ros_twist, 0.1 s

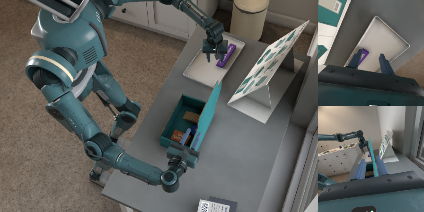R 593 -200 1038, 9 100 -4, 100 -9 -2, 30. L 546 297 888, 6 8 -100, -98 -19 -7, 50. Base. Camera 793 -904 2322, -24 51 -83, 94 35 -5

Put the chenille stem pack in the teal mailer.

right_twist: {linear: {x: 0.000, y: 0.000, z: 0.000}, angular: {x: 0.00, y: 0.00, z: 0.00}}
right_gripper: {position: 0.030}
left_twist: {linear: {x: 0.069, y: 0.269, z: -0.041}, angular: {x: 0.26, y: 0.14, z: -0.84}}
left_gripper: {position: 0.050}
cmd_vel: {linear: {x: 0.000, y: 0.000}, angular: {z: 0.00}}
